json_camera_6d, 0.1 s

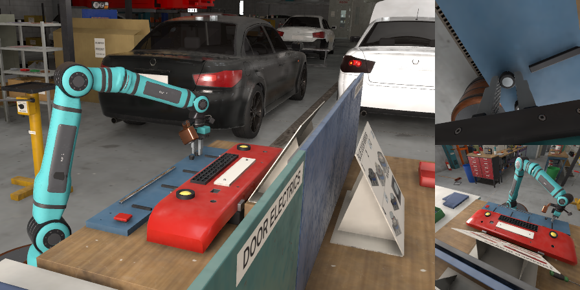R -92 30 2026, -2 96 28, 84 17 -52, 23. Camera 619, 2 -96 -28
{"arm": {"position": [-0.092, 0.030, 2.026], "rotation": [0.548, -0.223, 0.806, 0.837, 0.166, -0.522], "gripper": 0.023}}

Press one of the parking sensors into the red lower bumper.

{"arm": {"position": [-0.090, 0.005, 2.019], "rotation": [0.548, -0.224, 0.806, 0.836, 0.165, -0.522], "gripper": 0.000}}
